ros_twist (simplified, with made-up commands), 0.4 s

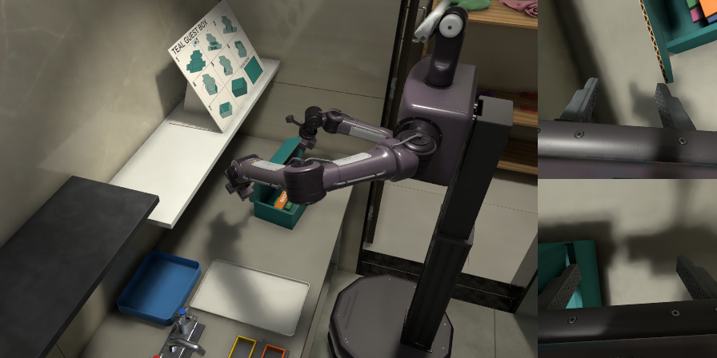R 511 -187 91, 29 2 -96, -8 -100 -4, 110. L 606 159 186, 31 -53 -79, -74 39 -55, 64. Base. Camera 52 1225 1276, 29 -69 -66, -93 -37 -2

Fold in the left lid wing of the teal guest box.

right_twist: {linear: {x: -0.001, y: 0.000, z: 0.001}, angular: {x: 0.00, y: 0.00, z: 0.00}}
right_gripper: {position: 0.110}
left_twist: {linear: {x: -0.139, y: -0.076, z: 0.010}, angular: {x: 0.03, y: 0.29, z: -0.02}}
left_gripper: {position: 0.064}
cmd_vel: {linear: {x: 0.000, y: 0.000}, angular: {z: 0.000}}
